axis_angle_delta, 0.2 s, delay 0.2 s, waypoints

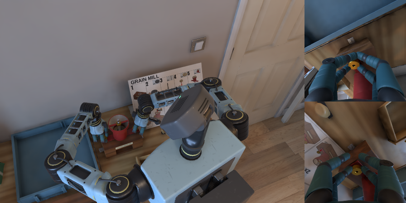R 448 -56 104, 11 9 -99, -63 78 0, 18, tips 19 -19 129, 19 15 128, -19 21 130, -19 -14 129. L 505 129 104, -8 -11 -99, 81 -59 0, 0, tips 19 8 126, 19 -2 123, -19 -17 131, -19 12 129. Base. Camera -231 340 1274, 52 -36 -77, -55 -83 2

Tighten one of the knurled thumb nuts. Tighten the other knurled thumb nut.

right position: 0.4 0.2 0.0; rotation: 0.69 -0.71 0.15 0.3; gripper: 0.0; thumb: 0.0 2.1 -0.9; index: 0.0 -2.7 -1.4; middle: 0.0 -4.0 -2.3; ring: 0.0 3.2 -2.0
left position: 0.3 0.4 0.0; rotation: 0.18 -0.34 0.92 0.6; gripper: 2.0; thumb: 0.0 1.2 0.4; index: 0.0 -1.5 0.6; middle: 0.0 0.3 -0.1; ring: 0.0 0.1 0.0
base: 0.0 0.0 0.0
